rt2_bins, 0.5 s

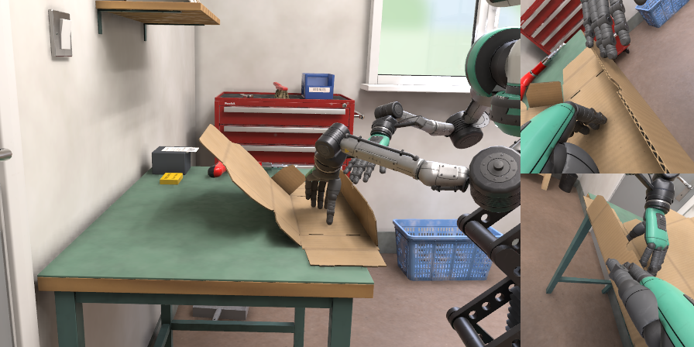R 374 -148 826, -1 10 -100, 55 83 7, 29, tips 56 104 74, 27 143 97, 4 153 102, -15 142 102, -40 124 84. L 519 27 795, 2 -2 -100, -4 100 -3, 96, tips 14 10 123, 21 -106 124, 5 -107 125, -12 -107 121, -28 -104 102. Base. Camera 624 1189 1152, 5 -97 -22, -100 -6 2

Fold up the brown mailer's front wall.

0 128 128 128 128 128 128 177 128 128 128 128 128 128 128 128 128 126 131 124 128 129 127 128 128 128 128 128 128 25 129 129 128 128 128 128 127 129 128 128 128 128 128 128 128 128 128 128
